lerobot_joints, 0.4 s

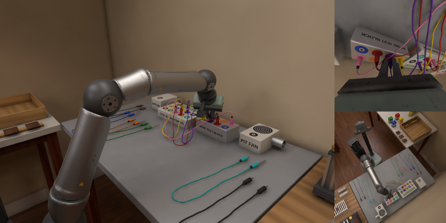R joints 28 19 9 80 21 54 -43, 647 -158 87, 56 14 -82, -25 97 0, 12. Torso joints 267. Base. Camera -184 -533 469, 76 54 -37, 57 -82 -3
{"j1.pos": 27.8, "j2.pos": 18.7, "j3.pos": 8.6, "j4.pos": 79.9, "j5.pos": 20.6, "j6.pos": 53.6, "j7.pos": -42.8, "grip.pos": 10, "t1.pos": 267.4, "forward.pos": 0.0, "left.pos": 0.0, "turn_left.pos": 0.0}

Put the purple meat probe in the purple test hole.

{"j1.pos": 28.1, "j2.pos": 18.4, "j3.pos": 8.7, "j4.pos": 80.8, "j5.pos": 21.2, "j6.pos": 52.5, "j7.pos": -43.5, "grip.pos": 24, "t1.pos": 267.8, "forward.pos": 0.0, "left.pos": 0.1, "turn_left.pos": 0.0}
